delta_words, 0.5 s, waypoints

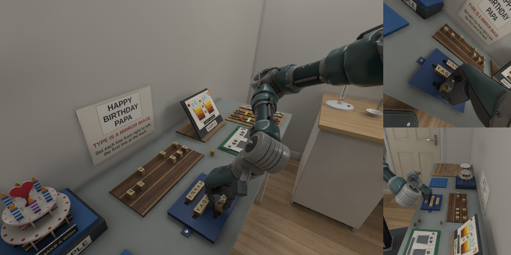R 84 446 349, 9 99 -7, -83 12 55, 8, tips 15 31 124, 16 63 125, 7 45 63, -10 43 56, -22 42 50. Base. Camera 1284, 0 49 87, 100 -1 0

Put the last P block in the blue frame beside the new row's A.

R right 1 down 5 away 1 tipaway 3 tipleft 5 close 8t501510497i502490497m500500500r500500500l500500500 B500500500
